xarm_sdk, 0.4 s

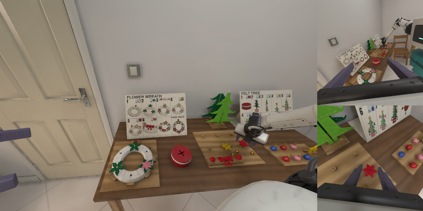R 225 -760 828, 9 -51 -85, -98 -19 0, 59. L 438 97 1164, 3 -96 -28, -100 -2 -3, 128. Base. Head -36 30. Camera 143 -53 1365, 70 -51 -50, -59 -81 0
right.set_servo_cartesian([225.4, -760.5, 827.7, 179.8, -31.3, -79.1])
right.set_gripper_position(392)
left.set_servo_cartesian([437.5, 97.2, 1164.2, -174.8, -73.6, -93.9])
left.set_gripper_position(850)
base.move(0.0, 0.0, 0.0)
head.move(-35.9, 30.1)

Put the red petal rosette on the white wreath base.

right.set_servo_cartesian([243.5, -720.9, 881.6, 180.2, -31.2, -70.0])
right.set_gripper_position(372)
left.set_servo_cartesian([437.4, 97.4, 1164.3, -174.8, -73.6, -93.9])
base.move(-0.2, 0.1, 0.0)
head.move(-35.8, 30.1)
